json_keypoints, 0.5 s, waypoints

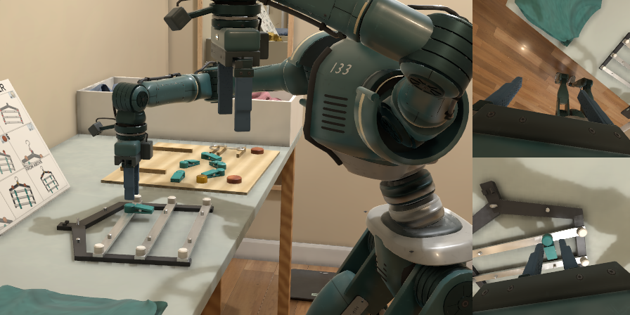R 473 -263 59, 0 0 -100, -30 -95 0, 31. L 371 330 346, 0 0 -100, 0 -100 0, 110. Base. Camera 585 1377 556, -20 -95 -25, -98 20 2
{"right": {"points": [472.8, -263.0, 179.4, 480.8, -238.6, 59.3, 465.4, -287.6, 59.4]}, "left": {"points": [371.0, 330.0, 466.2, 371.0, 264.9, 346.2, 371.0, 394.9, 346.1]}, "base": [0.0, 0.0, 0.000]}

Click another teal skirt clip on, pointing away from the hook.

{"right": {"points": [384.3, -432.4, 183.5, 396.3, -410.6, 63.3, 371.6, -455.6, 63.6]}, "left": {"points": [370.7, 330.1, 466.3, 370.8, 265.0, 346.3, 370.8, 395.0, 346.3]}, "base": [-0.1, -0.1, 0.000]}
